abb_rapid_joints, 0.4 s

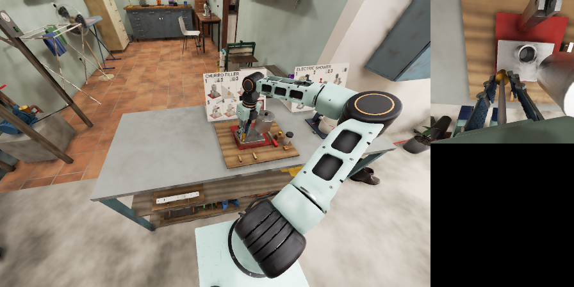R joints -115 -67 -97 101 -68 80 -168, 510 -133 106, 0 0 -100, 34 -94 0, 31. Torso joints 343. Base. Camera -3 120 656, 64 -12 -76, -19 -98 0
MoveAbsJ [-114.7,-66.6,-96.9,100.5,-67.9,79.8,-167.9], vmax, fine, tool0;
g_MoveTo 30.7;
Set_torso [342.6];
Set_base [0.0,0.0,0.0];

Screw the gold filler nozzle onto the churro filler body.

MoveAbsJ [-114.3,-66.8,-97.1,101.1,-68.4,79.1,-167.5], vmax, fine, tool0;
g_MoveTo 18.8;
Set_base [0.1,-0.1,0.0];
